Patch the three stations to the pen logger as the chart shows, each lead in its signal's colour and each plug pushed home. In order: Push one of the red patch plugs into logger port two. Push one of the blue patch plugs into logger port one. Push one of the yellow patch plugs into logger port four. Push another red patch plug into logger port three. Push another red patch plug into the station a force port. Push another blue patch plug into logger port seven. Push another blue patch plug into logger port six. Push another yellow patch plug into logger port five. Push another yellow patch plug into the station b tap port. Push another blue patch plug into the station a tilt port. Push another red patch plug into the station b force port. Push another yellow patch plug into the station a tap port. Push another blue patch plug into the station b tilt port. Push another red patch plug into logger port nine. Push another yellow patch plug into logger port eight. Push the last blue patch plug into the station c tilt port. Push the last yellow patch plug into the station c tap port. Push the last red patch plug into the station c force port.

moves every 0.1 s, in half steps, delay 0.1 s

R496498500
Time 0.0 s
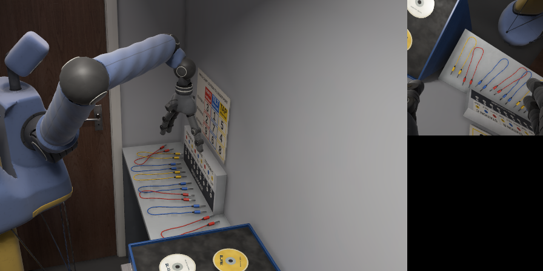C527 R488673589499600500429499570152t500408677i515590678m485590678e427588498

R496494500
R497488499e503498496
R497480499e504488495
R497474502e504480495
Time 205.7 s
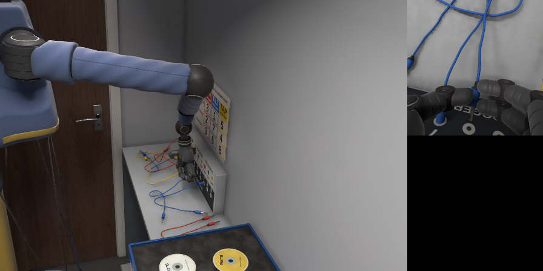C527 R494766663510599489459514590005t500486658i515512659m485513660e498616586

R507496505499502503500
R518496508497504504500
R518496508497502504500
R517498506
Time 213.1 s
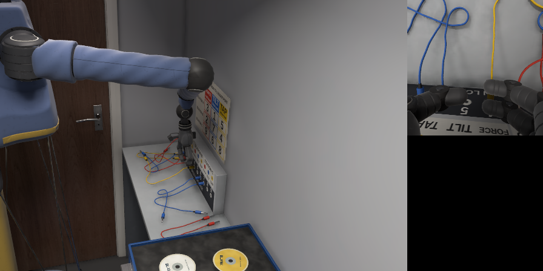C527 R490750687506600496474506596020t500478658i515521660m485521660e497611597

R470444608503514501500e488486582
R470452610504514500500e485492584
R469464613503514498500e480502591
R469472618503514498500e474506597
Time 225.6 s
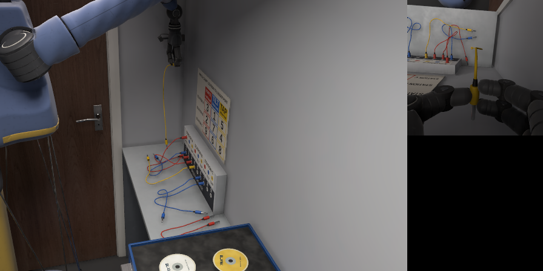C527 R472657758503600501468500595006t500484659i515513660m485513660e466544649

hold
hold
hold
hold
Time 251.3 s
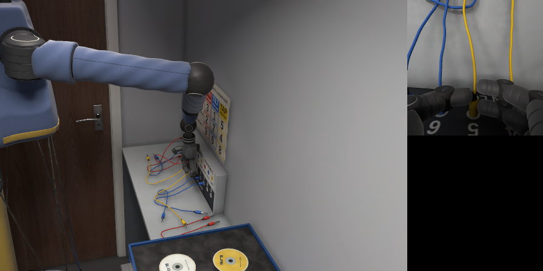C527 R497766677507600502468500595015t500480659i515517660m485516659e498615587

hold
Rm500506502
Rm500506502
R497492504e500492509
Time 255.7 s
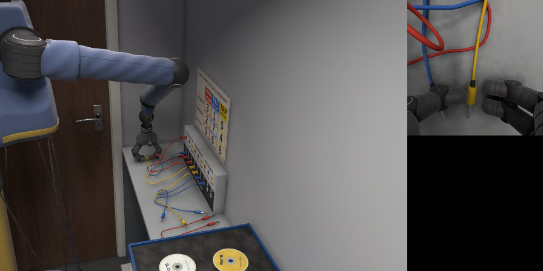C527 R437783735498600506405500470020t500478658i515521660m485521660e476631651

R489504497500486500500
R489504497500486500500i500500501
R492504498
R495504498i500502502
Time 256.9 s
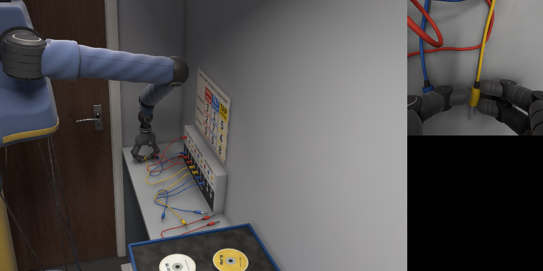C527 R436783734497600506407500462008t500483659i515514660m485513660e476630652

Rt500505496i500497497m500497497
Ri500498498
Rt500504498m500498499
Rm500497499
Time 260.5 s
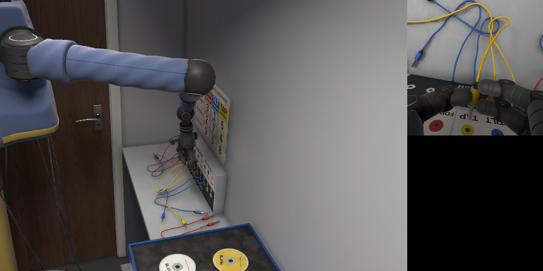C527 R495744663508600504457500590005t500485658i515513660m485512660e498606566

hold
R497496502
hold
hold
hold
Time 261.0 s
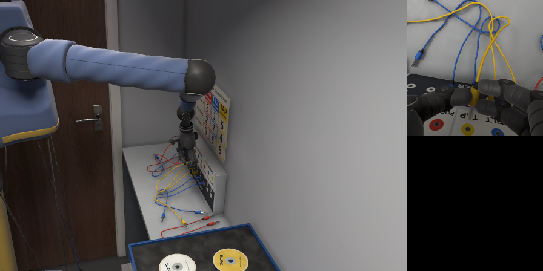C527 R495744663508600504457500590005t500485658i515513660m485512660e498606566

R507496505
R518494508
R520494507
R517494506
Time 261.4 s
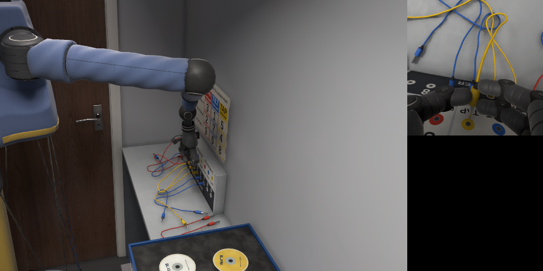C527 R499744665508600504457500590005t500485658i515513660m485512660e498605567

R515496506
R512496505
R515498506
R515498506
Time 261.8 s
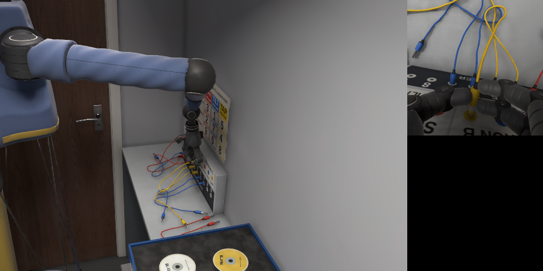C527 R502744666508600504457500590005t500485658i515513660m485512660e498606567

R507496505
hold
hold
hold
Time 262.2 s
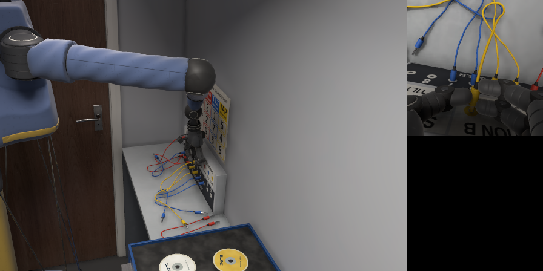C527 R503744666508600504457500590005t500485658i515513660m485512660e498606568

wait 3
R500498500
Rt500506497i500496498m500496498
Rt500500499i500502499m500502499
Rt500495500i500506500m500507500
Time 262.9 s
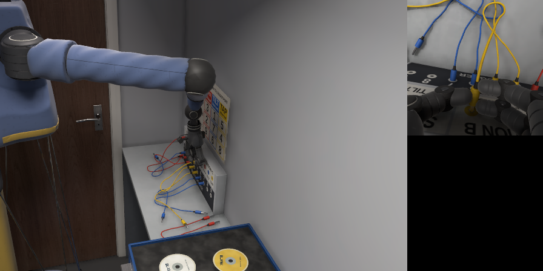C527 R503744666508600504457500590006t500485658i515513660m485512660e498606568

Rt500494500i500506500m500507500
Ri500506501m500506501
Ri500502500m500503500
Rm500501500
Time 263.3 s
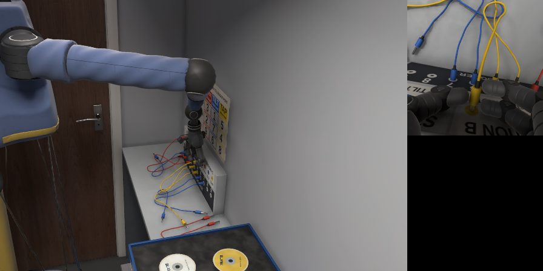C527 R503744666508600504457500590019t500479658i515520660m485520660e498606568

R496496500
R486498499500506500500
R475498496499514503500
R471500493499516503500
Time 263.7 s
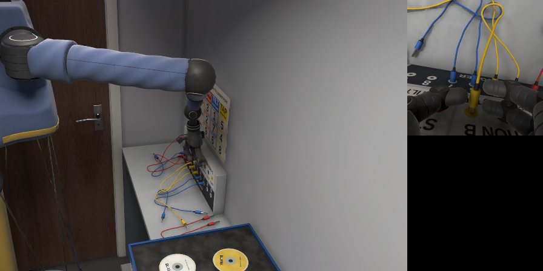C527 R501744666507600503462500592019t500478658i515520660m485520660e498606567

R474500494499514503500e500502500
R482498496498510501500e501498502
hold
R497498502500500500500
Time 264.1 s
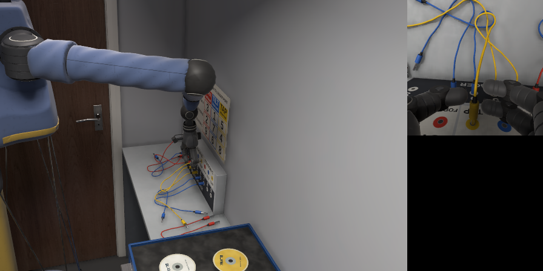C527 R497744664507600502469500595019t500478658i515520660m485520660e498606568

Rt500504500i500497500m500497500
Rt500505500i500495500m500495500
Rt500505500m500495500
Rt500504500i500495500m500495500
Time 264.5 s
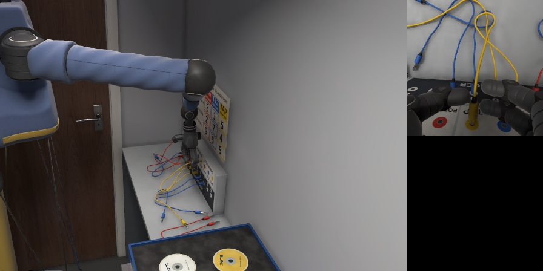C527 R498744665506600502469500595011t500483658i515516660m485516660e498606567

Ri500495500m500495500
Rt500503500i500495500m500495500
R497496499t500503500i500495500m500501500
Rt500499500i500495500
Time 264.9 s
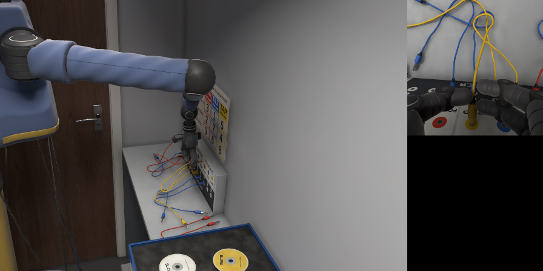C527 R498744665506600502468500595003t500486659i515510660m485514661e498606567

Ri500495500
Ri500495500
Rt500501500i500498500m500499500
Rt500503499i500500499m500498499
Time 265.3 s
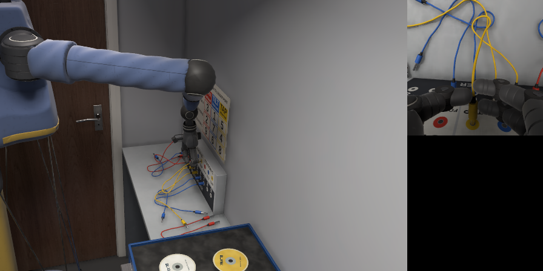C527 R498744665506600502468500595003t500484659i515506660m485515660e498606567

Rt500504498i500499498m500496498
R502498503
R507496505i500498499m500497499
R512496505
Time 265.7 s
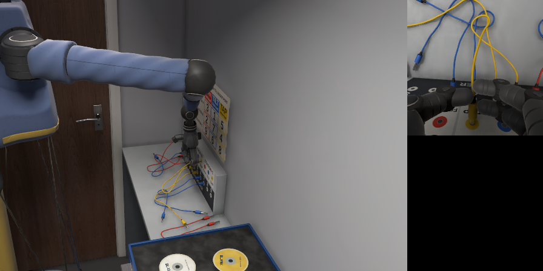C527 R498744665506600502468500595000t500487658i515506659m485513660e498606568

R515496506
R515496506
R518496508
R521498509
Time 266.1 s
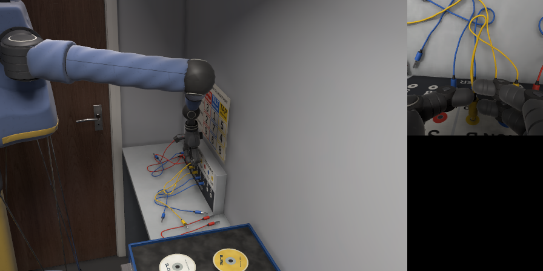C527 R500744666506600502468500595000t500487657i515506659m485513660e498607568

R520498507
R517496506
hold
R504496503
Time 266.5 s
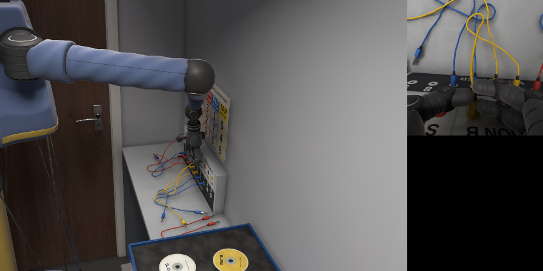C527 R502744666506600502468500595000t500487657i515506659m485513660e498607569

R498496501
R496498500
R490498499t500502500
Rt500500501i500502500m500499499
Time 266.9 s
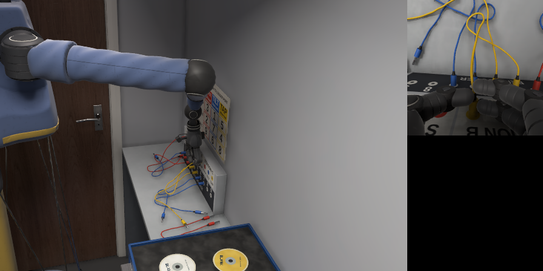C527 R501744666507600502468500595000t500487657i515506659m485513660e498607568

Rt500495501i500509501m500504500
Rt500491501i500513500m500507500
Ri500512501
hold
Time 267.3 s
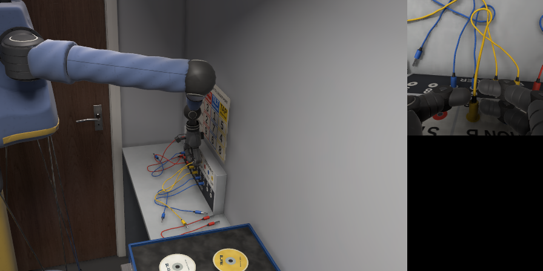C527 R501744666506600502468500595018t500479658i515518660m485519660e498607568

hold
Ri500501500
hold
hold
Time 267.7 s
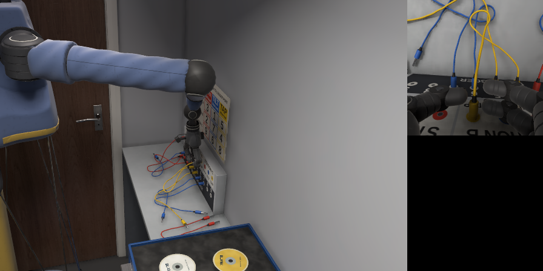C527 R501744666506600502468500595020t500478658i515520660m485520660e498607568

hold
hold
hold
hold
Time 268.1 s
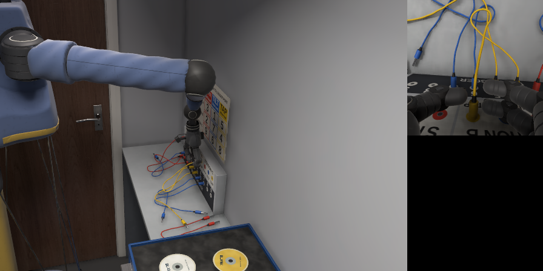C527 R501744666506600502468500595020t500478658i515520660m485520660e498607568

hold
R490476499
R483458502
R477456524499500503500e502478520
R469464551498494505500e506484552
